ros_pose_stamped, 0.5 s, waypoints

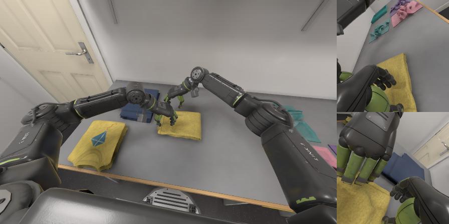R 552 48 883, 0 1 -100, -1 100 1, 46, tips 15 16 124, 21 77 126, 4 77 125, -12 76 122, -28 78 109. L 419 74 888, 0 -1 -100, -30 95 -1, 44, tips 15 -17 125, 21 -75 126, 4 -77 126, -12 -77 121, -28 -80 109. Base. Head 9 49. Camera 101 13 1345, 65 10 -75, 15 -99 0
right_pose: {position: {x: 0.5517, y: 0.0483, z: 0.8831}, orientation: {x: -0.004, y: 1.000, z: 0.003, w: 0.000}}
right_gripper: {position: 0.0464}
right_thumb: {thumb_x: 0.0153, thumb_y: 0.0158, thumb_z: 0.1245}
right_index: {index_x: 0.0209, index_y: 0.0775, index_z: 0.1255}
right_middle: {middle_x: 0.0042, middle_y: 0.0771, middle_z: 0.1254}
right_ring: {ring_x: -0.0123, ring_y: 0.0760, ring_z: 0.1218}
right_little: {little_x: -0.0277, little_y: 0.0784, little_z: 0.1091}
left_pose: {position: {x: 0.4185, y: 0.0737, z: 0.8876}, orientation: {x: -0.152, y: 0.988, z: -0.004, w: 0.002}}
left_gripper: {position: 0.0441}
left_thumb: {thumb_x: 0.0149, thumb_y: -0.0169, thumb_z: 0.1247}
left_index: {index_x: 0.0213, index_y: -0.0752, index_z: 0.1256}
left_middle: {middle_x: 0.0043, middle_y: -0.0769, middle_z: 0.1257}
left_ring: {ring_x: -0.0122, ring_y: -0.0775, ring_z: 0.1215}
left_little: {little_x: -0.0275, little_y: -0.0796, little_z: 0.1093}
base: {forward: 0.0000, left: 0.0000, turn_left: 0.000}
head: {pan: 0.151, tilt: 0.849}

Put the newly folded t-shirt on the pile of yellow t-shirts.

right_pose: {position: {x: 0.5576, y: -0.0246, z: 0.8856}, orientation: {x: -0.046, y: 0.999, z: 0.003, w: 0.000}}
right_gripper: {position: 0.0401}
right_thumb: {thumb_x: 0.0154, thumb_y: 0.0187, thumb_z: 0.1238}
right_index: {index_x: 0.0209, index_y: 0.0751, index_z: 0.1251}
right_middle: {middle_x: 0.0042, middle_y: 0.0756, middle_z: 0.1249}
right_ring: {ring_x: -0.0123, ring_y: 0.0762, ring_z: 0.1217}
right_little: {little_x: -0.0276, little_y: 0.0777, little_z: 0.1093}
left_pose: {position: {x: 0.4035, y: 0.0395, z: 0.8904}, orientation: {x: -0.418, y: 0.908, z: -0.001, w: 0.001}}
left_gripper: {position: 0.0410}
left_thumb: {thumb_x: 0.0150, thumb_y: -0.0191, thumb_z: 0.1243}
left_index: {index_x: 0.0213, index_y: -0.0749, index_z: 0.1250}
left_middle: {middle_x: 0.0033, middle_y: -0.0751, middle_z: 0.1252}
left_ring: {ring_x: -0.0122, ring_y: -0.0760, ring_z: 0.1214}
left_little: {little_x: -0.0275, little_y: -0.0781, little_z: 0.1094}
base: {forward: 0.0000, left: 0.0001, turn_left: 0.000}
head: {pan: 0.153, tilt: 0.848}
